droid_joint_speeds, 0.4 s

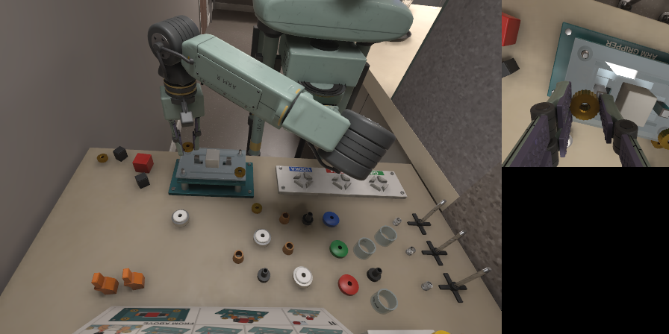R joints 0 115 66 114 57 100 -137, 388 -344 137, 0 0 -100, -26 96 0, 26. Torso joints 578. Base. Camera 862 -238 571, -68 8 -73, 2 100 9

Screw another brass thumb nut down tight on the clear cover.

[0.17, 0.03, 0.08, 0.11, 0.00, -0.14, -0.22, 0.83, -0.002, 0.000, 0.000, 0.000]
